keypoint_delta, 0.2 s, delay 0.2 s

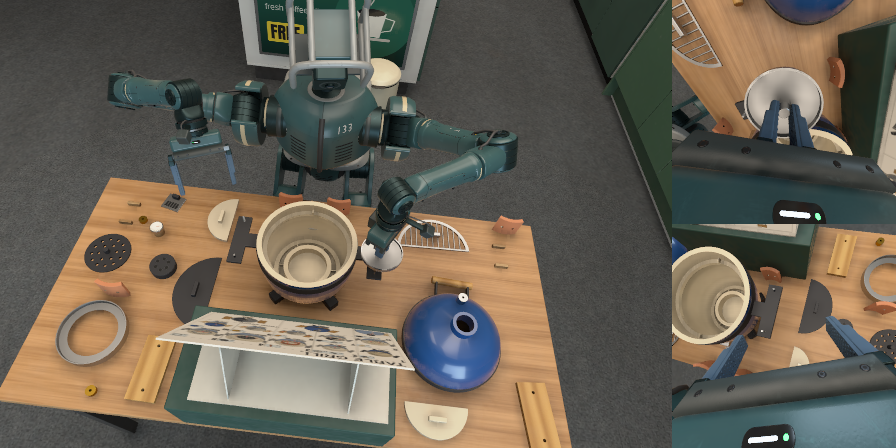R -263 801 639, 18 83 -53, -95 0 -32, 110. L 161 880 518, 0 100 -2, -59 -1 -81, 15. Base. Camera 1879, 5 83 56, 100 -5 0

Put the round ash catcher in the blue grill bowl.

R500500500 L414497518507501512489501488 B500500500
